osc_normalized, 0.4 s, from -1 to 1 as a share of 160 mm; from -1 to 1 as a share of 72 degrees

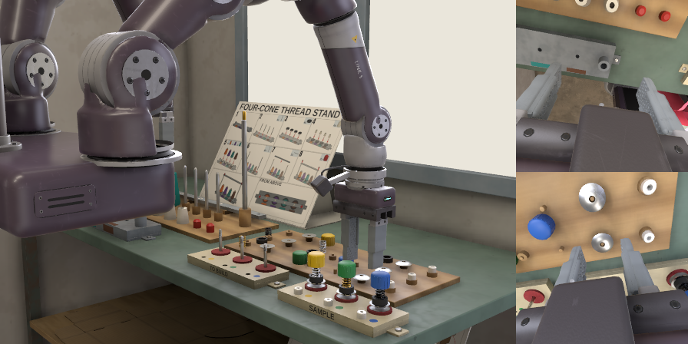R 464 -238 55, 0 0 -100, 0 -100 0, 45. L 396 310 190, 0 0 -100, 0 -100 0, 94. Base. Camera -360 -944 385, 63 75 -17, 76 -65 -1

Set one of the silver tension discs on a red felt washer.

[-0.002, 0.003, -0.041, 0.001, 0.002, 0.002, 0.04, 0.000, 0.000, 0.000, 0.000, 0.000, 0.000, -1.00, 0.000, 0.000, 0.000]
